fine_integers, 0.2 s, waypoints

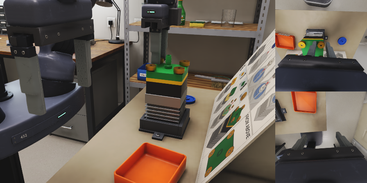R 452 -193 176, 0 0 -100, 10 -99 0, 96. L 476 103 163, 0 0 -100, -3 100 0, 31. Camera 691 -430 301, -42 83 -37, 89 46 0
45207,-19318,17618,-31370,-1646,-10,9600,47581,10332,16320,542,-31379,9,3063

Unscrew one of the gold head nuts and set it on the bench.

45255,-19403,17663,-31414,-1616,56,9600,47572,10332,16237,-2482,-31336,-24,0
